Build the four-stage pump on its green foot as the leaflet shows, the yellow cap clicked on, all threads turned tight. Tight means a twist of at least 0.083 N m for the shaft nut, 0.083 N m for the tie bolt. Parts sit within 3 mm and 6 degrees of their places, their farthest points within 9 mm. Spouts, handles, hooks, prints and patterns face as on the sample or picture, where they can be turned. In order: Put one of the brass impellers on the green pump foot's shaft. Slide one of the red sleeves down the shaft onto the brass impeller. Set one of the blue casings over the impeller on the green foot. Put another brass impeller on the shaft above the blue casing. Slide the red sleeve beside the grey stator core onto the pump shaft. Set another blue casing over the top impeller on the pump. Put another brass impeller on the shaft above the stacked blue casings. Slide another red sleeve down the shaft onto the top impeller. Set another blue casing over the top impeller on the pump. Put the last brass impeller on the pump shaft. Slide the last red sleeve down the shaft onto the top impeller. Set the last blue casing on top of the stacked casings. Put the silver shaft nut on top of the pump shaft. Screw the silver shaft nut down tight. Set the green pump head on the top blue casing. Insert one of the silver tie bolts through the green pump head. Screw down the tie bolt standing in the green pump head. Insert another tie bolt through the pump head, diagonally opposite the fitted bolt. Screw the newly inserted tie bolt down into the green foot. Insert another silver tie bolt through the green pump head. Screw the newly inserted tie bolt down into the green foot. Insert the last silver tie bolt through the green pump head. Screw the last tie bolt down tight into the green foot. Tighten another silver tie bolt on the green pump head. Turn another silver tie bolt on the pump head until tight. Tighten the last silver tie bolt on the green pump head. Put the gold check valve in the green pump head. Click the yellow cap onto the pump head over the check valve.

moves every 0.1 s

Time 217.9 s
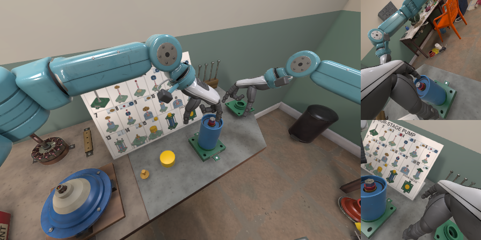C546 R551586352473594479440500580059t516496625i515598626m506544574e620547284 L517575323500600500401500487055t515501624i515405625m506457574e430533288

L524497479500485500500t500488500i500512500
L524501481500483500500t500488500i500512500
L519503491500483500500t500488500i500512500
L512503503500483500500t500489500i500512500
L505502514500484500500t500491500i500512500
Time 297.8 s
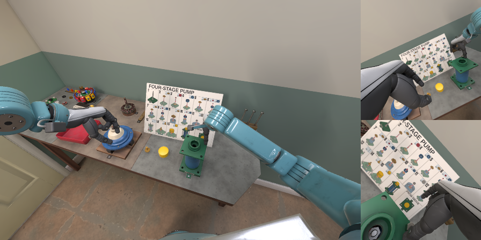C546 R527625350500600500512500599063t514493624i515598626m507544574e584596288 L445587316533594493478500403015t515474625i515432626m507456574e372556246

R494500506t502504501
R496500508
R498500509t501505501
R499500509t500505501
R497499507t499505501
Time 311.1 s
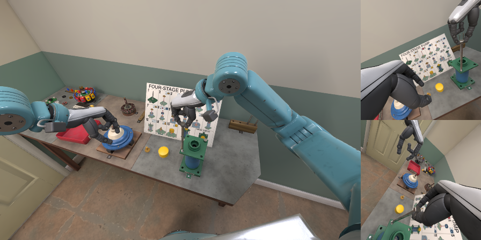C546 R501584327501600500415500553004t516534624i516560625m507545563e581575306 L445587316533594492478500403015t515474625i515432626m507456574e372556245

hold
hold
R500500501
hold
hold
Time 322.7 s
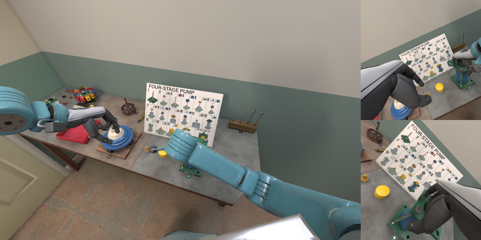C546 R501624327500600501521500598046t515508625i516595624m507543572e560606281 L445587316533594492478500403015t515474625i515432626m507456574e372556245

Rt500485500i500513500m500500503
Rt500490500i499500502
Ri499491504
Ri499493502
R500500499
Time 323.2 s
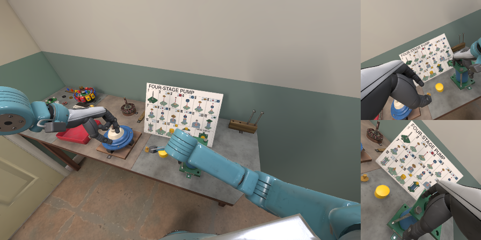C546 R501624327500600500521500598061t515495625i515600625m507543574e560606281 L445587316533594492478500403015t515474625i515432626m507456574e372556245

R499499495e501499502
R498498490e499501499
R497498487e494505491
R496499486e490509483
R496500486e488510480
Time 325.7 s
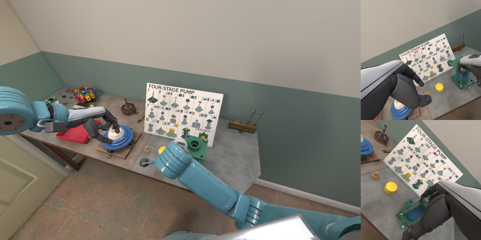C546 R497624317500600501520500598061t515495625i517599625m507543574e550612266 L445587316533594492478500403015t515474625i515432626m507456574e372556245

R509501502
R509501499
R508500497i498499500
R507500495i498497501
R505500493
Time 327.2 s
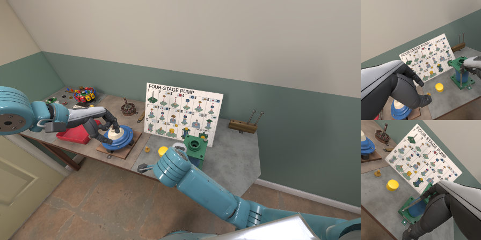C546 R496625312500600500521500598059t515495625i515594626m507543574e550613263 L445587316533594493478500403015t515474625i515432626m507456574e372556246

R498500509
R501500510i500507498
R503500510i501510498
R505501509i501514497
R508501508i501519496
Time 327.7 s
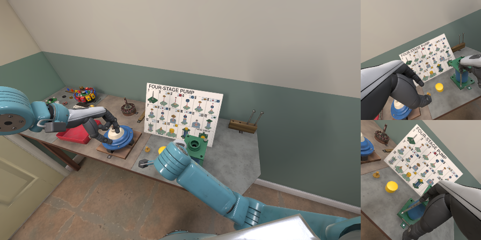C546 R496624316500600500520500598054t515495625i515584627m507543574e549612265 L445586316533594493478500403015t515474625i515432626m507456574e372556246

R510501507i501523495
R511502505i500527494
R512502504i498530493
R513502502i498533492e510500501
R513502501i495535490
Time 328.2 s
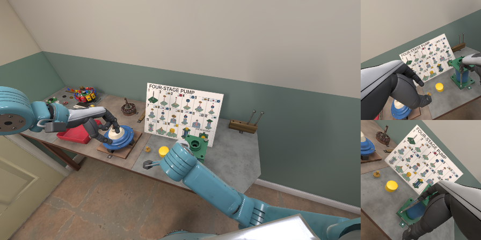C546 R499624315499600500518500598055t515495625i520586628m507543574e553613265 L445587316533594493478500403015t515474625i515432626m507456574e373556246

R512502503i494536489
Ri492536487
Ri493537486
Ri494538485
Ri493539484
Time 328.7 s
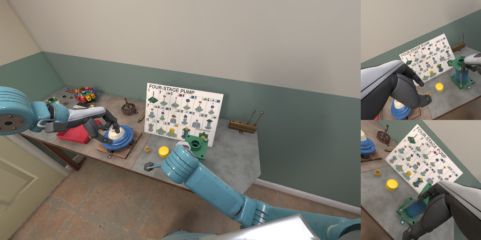C546 R500624314499600500518501598056t515495625i518589627m507543574e554613265 L445587316533594493478500403015t515474625i515432626m507456574e373556246

R508502507i492540483
R505502504501505498500
R503502502501506498500i491539482
R502501502
R504501503501505499500
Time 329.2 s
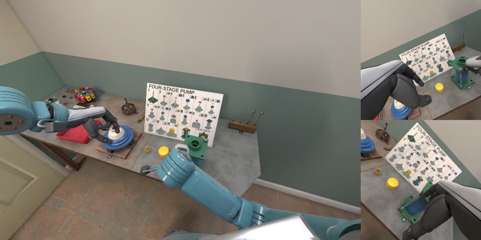C546 R498625311500600500521500598062t515495625i514600624m507543574e552613263 L445587316533594493478500403015t515474625i515432626m507456574e373556246

R505500505
Ri494529485
Ri494527486
hold
Ri494525487
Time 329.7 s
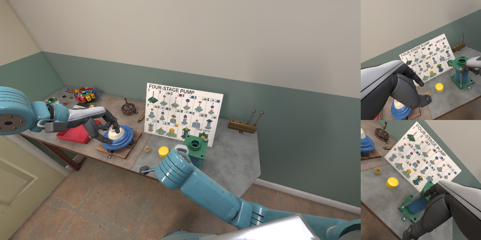C546 R498625310500600499522501598062t515495625i514602624m507543574e552613263 L445587316533594493478500403015t515474625i515432626m507456574e373556246

hold
R505500509i495524488
R503500512502502499500i495524489
R501499517i495523489
R500499519i497524489
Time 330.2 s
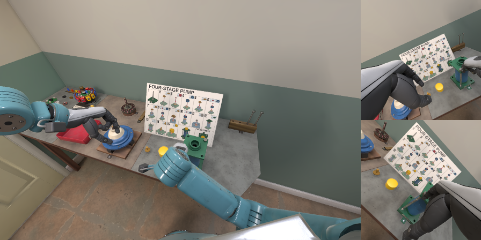C546 R497625313501600500522500598058t515495625i511594626m507543574e550613264 L445587316533594493478500403015t515474625i515432626m507456574e372556246

R501500519i499528488
R502501518i500532487
R504501519i500536486
R507502519i501540484
R509502518i502544483
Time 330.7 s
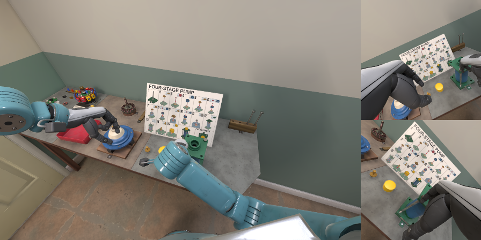C546 R498624316501600500523500597053t515495625i513582627m507543574e549612267 L445586316533594493478500403015t515474625i515432626m507456574e372556247

R511502515i502547483
R513502514i503549483
R514502513i504550482
R515503512i503550482
R514503509501502500500
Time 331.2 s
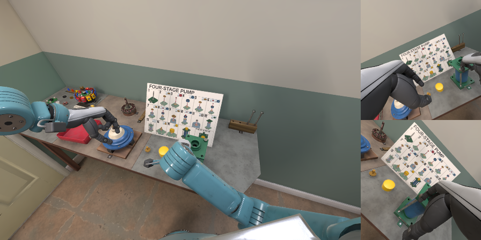C546 R501624316501600501521499598052t515495625i519581628m507543574e553613266 L445587316533594493478500403015t515474625i515432626m507456574e373556247

R513503507i501550482
R511503505i497549481
R508502504i495547481
R505502504i494544481
R501502505i493540481
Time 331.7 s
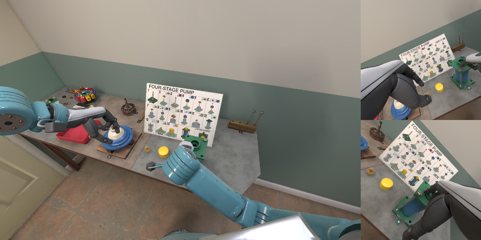C546 R502625314501600502523498597073t515495625i515622615m507543574e554613263 L445587316533594493478500403015t515474625i515432626m507456574e372556246

R493502501i498505497
R490500497i499480510
R491499499i501475512
R493500504i501479509
R494501507i502483506
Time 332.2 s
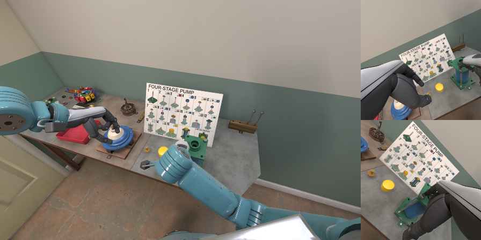C546 R498624315501600502524498597066t515495625i513609622m507543574e550613263 L445587316533594492478500402015t515474625i515432626m507456574e372556245

R494501506i503484505
R497501505i503484504
R501501506i502484503
R505501506i501487502
R507501504
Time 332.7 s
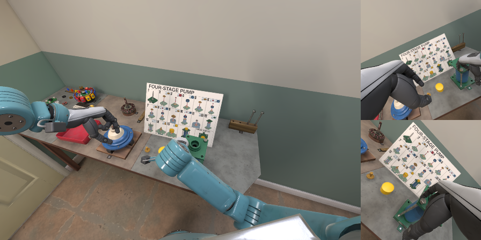C546 R498624319501600502523498597059t515495625i517594626m507543574e549612265 L445587316533594492478500403015t515474625i515432626m507456574e372556245

R508501502i499494501
R509501500i498496501
R508500498i498498501
R508500496i498499500
R506501494i499500500
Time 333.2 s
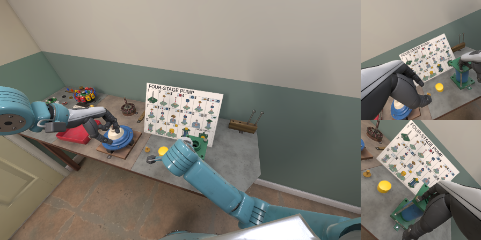C546 R502624318501600501523498597058t515495625i515592627m507543574e553612265 L445587316533594492478500403015t515474625i515432626m507456574e372556245

R504501493i499502499
R502501492i500503499
R500501492i500503499
R497500492i500503500
R494500493i500502500
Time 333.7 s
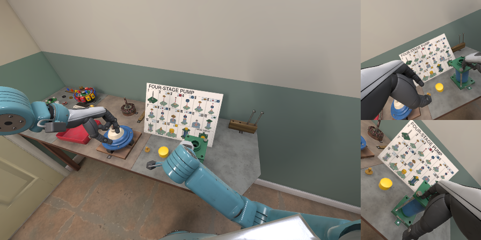C546 R502625314501600501524498597060t515495625i515597626m507543574e554613262 L445587316533594492478500403015t515474625i515432626m507456574e372556245

R492500495i500502500
R491500498i501500500
R491500501
R490500504
R488499503i505501500
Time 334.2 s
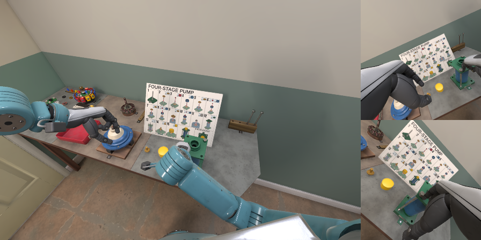C546 R499625314502600501526498597060t515495625i511597625m507543574e550613263 L445586316533594493478500403015t515474625i515432626m507456574e372556246

R486499501
Ri507501501
R488498501i508500501
Ri509499501
hold
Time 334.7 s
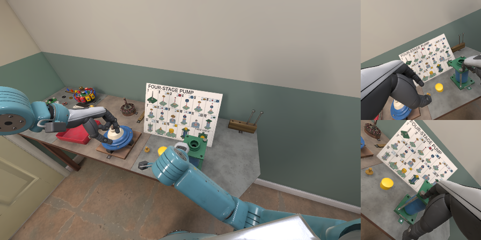C546 R498625313502600501529499596062t515495625i511600624m507543574e547613262 L445586316533594493478500403015t515474625i515432626m507456574e371556246

Ri510498502
R490498502501493502500i511498502
R494498501500490502500i512497502
R497497501500488502500i513497502
R499497500500488502500
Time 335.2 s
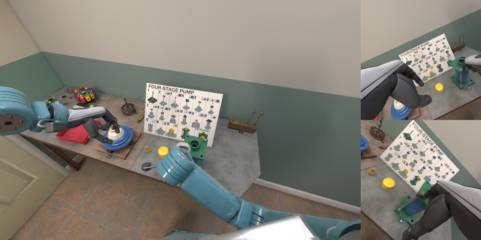C546 R500625313500600500523499597061t515495625i512598625m507543574e550613262 L445587316533594493478500403015t515474625i515432626m507456574e372556246

R498498500i514497502
R495498500500493501500
Ri512498501
hold
hold
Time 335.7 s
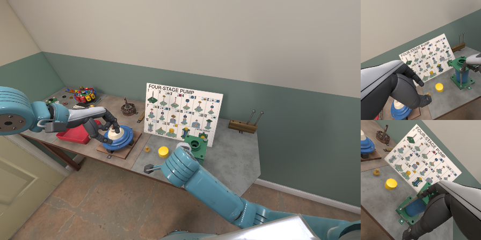C546 R500624312499600500518500598058t515495625i524592627m507543574e553613262 L445587316533594493478500402015t515474625i515432626m507456574e372556246

Ri505505499
Ri501506499
Ri498507499
Ri496507499
Ri494507499
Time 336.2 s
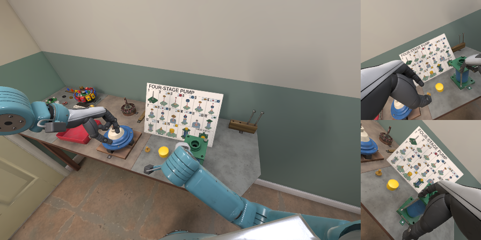C546 R499624312499600500515500599060t515495625i525596627m507543574e553613262 L445587316533594493478500403015t515474625i515432626m507456574e372556246

Ri494506498
Ri493506498
Ri492506497
R505498502501499500500i492507497
R507495502501495500500i492509496e510499506
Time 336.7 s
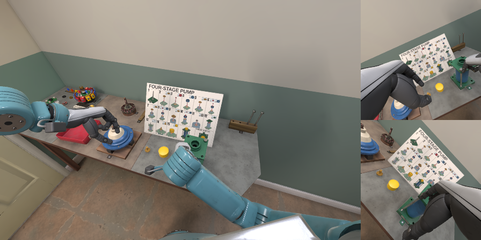C546 R500624312499600500512500599058t515495625i518593628m507543574e554613262 L445587316533594493478500403015t515474625i515432626m507456574e372556246

R507490502500491500500i494511495
R507486502500487500500i495512494
R505487509500485500500i497513493
R502493519500484499500i500504497
R499498526501485499500i502498502
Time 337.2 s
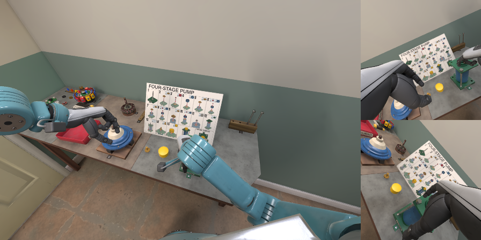C546 R502619317500600500487500599064t515495625i513604622m507543574e560612268 L445587316533594493478500403015t515474625i515432626m507456574e372556245

R497501529501486500500i503495504e514490524
R497503529500486500500e515489523
R498506529500487500500
R498508525501488500500
R498509521501490500500
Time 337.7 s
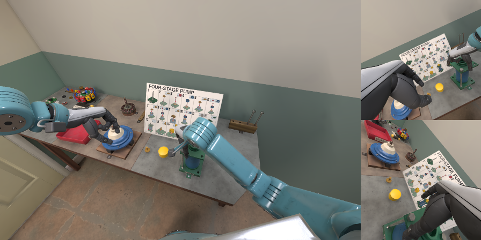C546 R500622332501600501464499593061t515495625i515599626m507543574e566607278 L445587316533594493478500402015t515474625i515432626m507456574e372556245

R498508517501493500500
R499507513500495500500
R500505507500496500500
hold
R500500500
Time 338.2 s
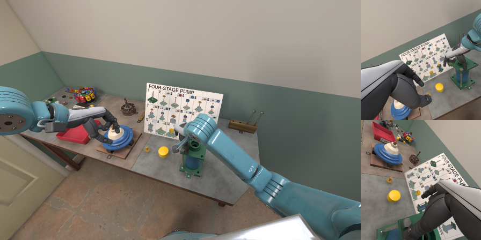C546 R500624336501600501458499591061t515495625i515599626m507543574e567606280 L445587316533594492478500403015t515474625i515432626m507456574e372556245

hold
hold
R498501500499499500500
R496501501499498500500
R494501500
R491500498
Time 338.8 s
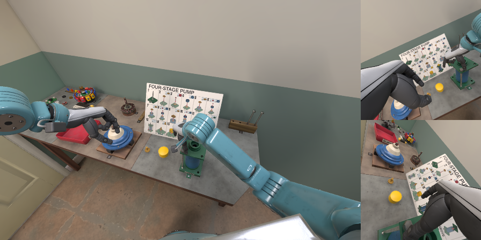C546 R498624336501600500456500590062t514494624i515599626m507543574e566606280 L445587316533594492478500403015t515474625i515432626m507456574e372556245

R490500497t501501500
R490500498
R491500501
R492500504t502504501
R493500506
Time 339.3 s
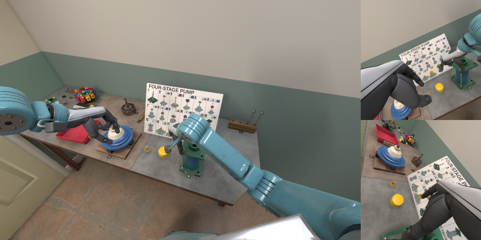C546 R494624336501600500456500590063t516493624i515599626m507543574e562606281 L445587316533594493478500403015t515474625i515432626m507456574e372556246

R495500508t501505501
R499500509t500504500
R502501510t499503500
R505501509t497501500
R508500507
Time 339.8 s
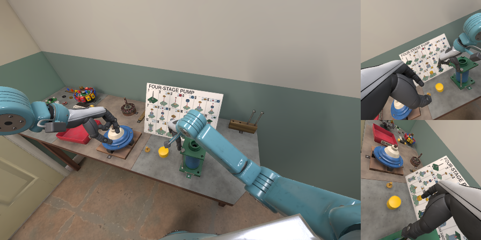C546 R493624341500600500456500590057t519499625i515599626m507543574e561604283 L445587316533594493478500403015t515474625i515432626m507456574e372556245

R510500504t495499500
R511501501t495497499
R509501497t496496499
R508501494t496494499
R506501491t498492498
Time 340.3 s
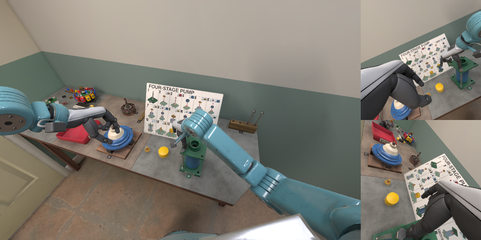C546 R498624340501600501456500590057t512499625i515599626m507543574e565605282 L445587316533594492478500403015t515474625i515432626m507456574e372556245

R503500490t501493499
R499500490t502494499
R497500491t503496499
R495500493t504498500
R493500495t504500500
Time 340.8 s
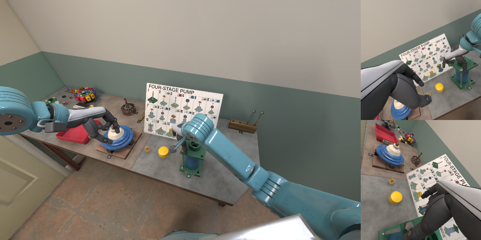C546 R497625336501600500456500590065t513491623i515599626m507543574e565606280 L445587316533594492478500403015t515474625i515432626m507456574e372556245

R492500498t504501501
R491500500t502503501
R492500502t500503501
R493500505t500505501
R495500507t499504501
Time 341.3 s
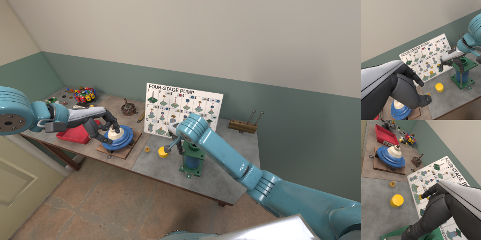C546 R493625337501600500456500590062t516494624i515599626m507543574e562606281 L445587316533594493478500403015t515474625i515432626m507456574e372556245

R497500509t499504501
R500500510t498503500
R503500510
R507500508
R509500506t496500500
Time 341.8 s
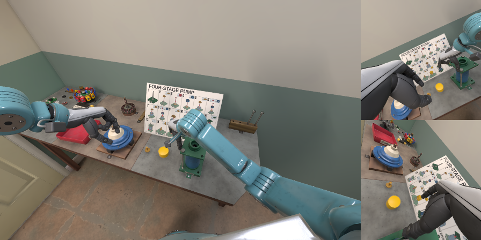C546 R494624341501600500456500590057t517499625i515599626m507543574e561604283 L445587316533594492478500403015t515474625i515432626m507456574e372556245

R507500503t496498500
Rt497497499
Rt497496499
Rt497495499
hold
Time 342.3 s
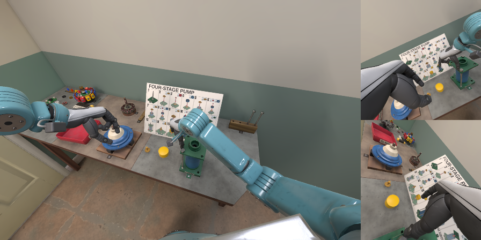C546 R495624342501600500456500590057t515499625i515599626m507543574e562604283 L445587316533594492478500403015t515474625i515432626m507456574e372556245

Rt498494499
Rt498493498
R503501498
R507501497499499501500t498492498
R509501495t498491498
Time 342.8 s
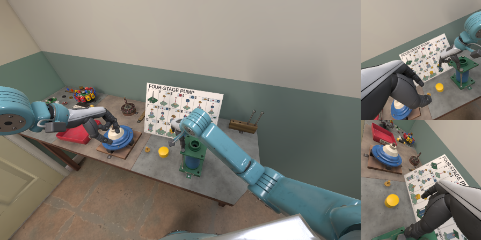C546 R497624341500600500456500590057t513499625i515599626m507543574e563604283 L445587316533594492478500403015t515474625i515432626m507456574e372556245

R509502493t499489498
R505501491t502492498
R502500491t503495499
R500500491t504498500
R498500492t503503501
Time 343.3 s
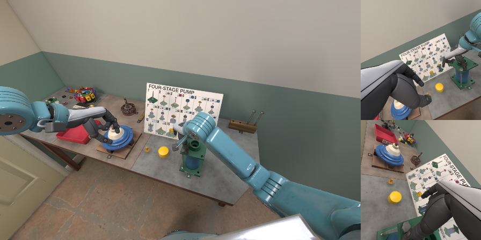C546 R498625337500600500455500589067t514489623i515599626m507543574e566606280 L445587316533594492478500403015t515474625i515432626m507456574e372556245

R496500493t501506502
R494500495
R492500497t500504501
R491500500
R492500502t501503500
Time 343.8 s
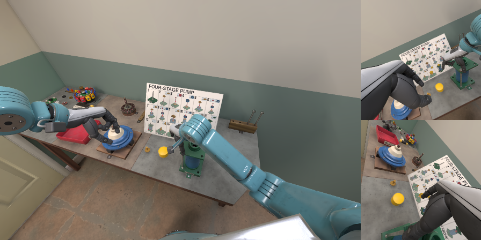C546 R495625335500600500455500590063t515493624i515599626m507543574e564606280 L445587316533594492478500403015t515474625i515432626m507456574e372556245

R493500504
R494500506t500504501
R495500508
R498500509t499504501
R502500510
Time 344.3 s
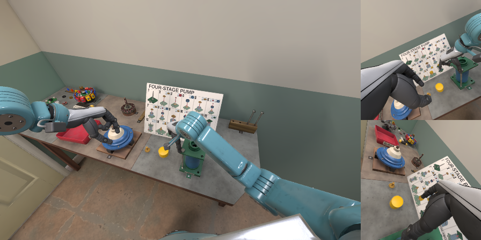C546 R492625339500600500456500590061t518495625i515599626m507543574e561605282 L445587316533594493478500403015t515474625i515432626m507456574e372556246

R506500509t497504500
R508500507
R511501505t493501500
R513501502t491500499e512499501
R513501502t488498499
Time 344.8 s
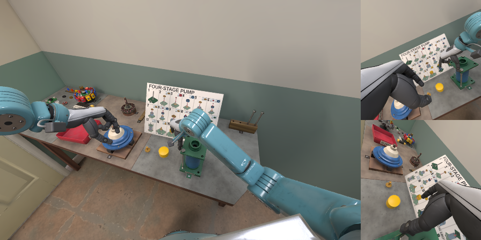C546 R496624341499600500456500590054t525502625i515599626m507543574e563604283 L445587316533594492478500403015t515474625i515432626m507456574e373556246

R513501504t484495498
R509501503t487492498
Rt497494499
Rt504497500
Rt506499501
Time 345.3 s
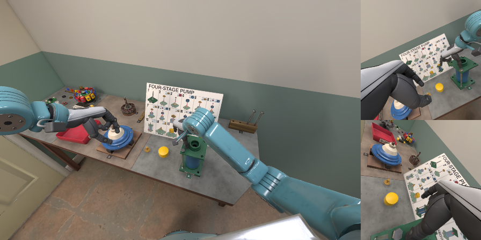C546 R498624342500600500456500590061t512495624i515599626m507543574e566604283 L445587316533594493478500403015t515474625i515432626m507456574e372556246

hold
hold
R500500495t501501500
R500500490
R501501489
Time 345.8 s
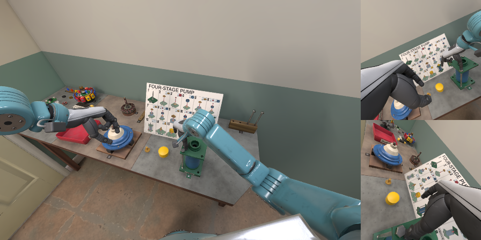C546 R499624340500600500455500589058t513498625i515599626m507543574e566604282 L445587316533594492478500403015t515474625i515432626m507456574e372556245

R500501490
R498501490t504495500
R495500491
R493500494t505498500
R492500496t505500500
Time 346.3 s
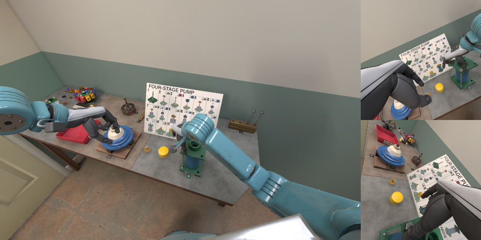C546 R497625336500600500455500589063t515493624i515599626m507543574e566606280 L445587316533594492478500403015t515474625i515432626m507456574e372556245

R492500498t504502500
R491500501t502502500
R492500504
R493500505t499502500
R493499504t498501500e496496506
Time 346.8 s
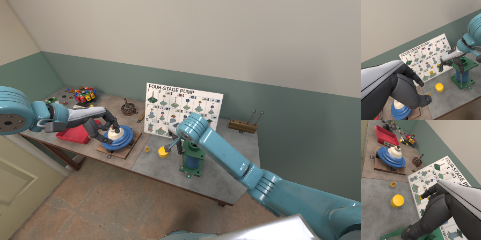C546 R493625337500600499455500590061t518495624i515599626m507543574e562605281 L445587316533594492478500403015t515474625i515432626m507456574e372556245

R492499502t497501500e498495507
Rt498500500e500497505
hold
hold
hold
R501490500
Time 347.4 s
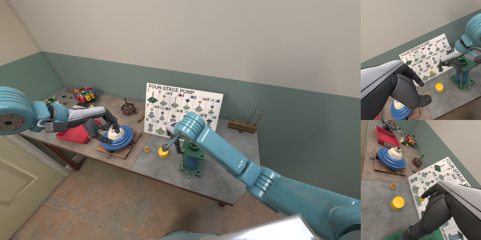C546 R491624337500600500455500590061t516495624i515599626m507543574e562604283 L445587316533594492478500403015t515474625i515432626m507456574e372556245

R505481502500502500500t500504500i500498499
R516476507500505500500t500510500i500493499
R529477512500509500500t500513500i500489499
R539478517500512500500t499513500i499488500
R545480519500514499500t499513500i499486500
